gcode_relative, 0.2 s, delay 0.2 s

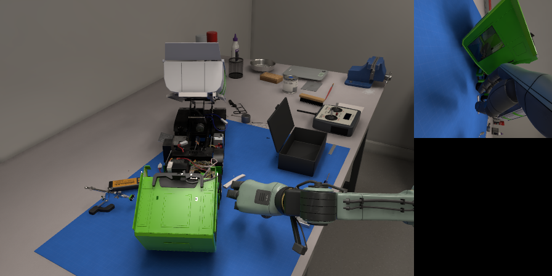R 639 -259 68, -25 -69 -67, 88 -45 14, 31, tips 19 36 149, 28 80 152, 5 94 150, -16 95 145. Camera 939 462 720, -21 -84 -49, -97 25 -2

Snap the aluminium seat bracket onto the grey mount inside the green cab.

G91 G1 X-8.0 Y1.6 Z10.6 A2.4 B-4.8 C-5.4 S31.1
